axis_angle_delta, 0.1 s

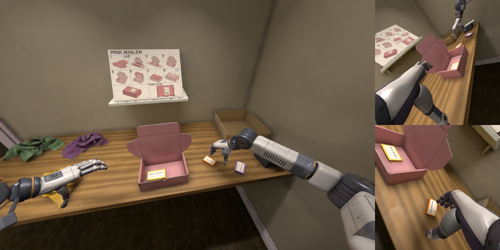R 580 -265 927, 0 -1 -100, 87 49 0, 76, tips 15 1 125, 21 92 126, 4 93 125, -13 93 122, -27 91 109. L 476 316 993, 22 -26 -94, -60 73 -34, 96, tips 15 36 106, 21 -129 107, 4 -130 108, -12 -131 104, -31 -125 83. Base. Camera 137 -16 1460, 82 -14 -55, -17 -98 0

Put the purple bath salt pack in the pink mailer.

right position: -0.8 -5.6 -0.3; rotation: 0.00 0.00 1.00 9.0; gripper: 7.6; thumb: 0.0 0.0 0.0; index: 0.0 0.0 0.0; middle: 0.1 0.1 0.0; ring: 0.0 0.0 0.0; little: -0.1 0.3 -0.2
left position: 0.0 0.0 0.0; rotation: 0.91 0.41 -0.04 0.1; thumb: -0.1 0.0 0.0; index: 0.1 -0.1 0.0; middle: 0.0 0.0 0.0; ring: 0.0 -0.1 0.0; little: 0.0 -0.1 0.0
base: 0.0 0.0 0.0
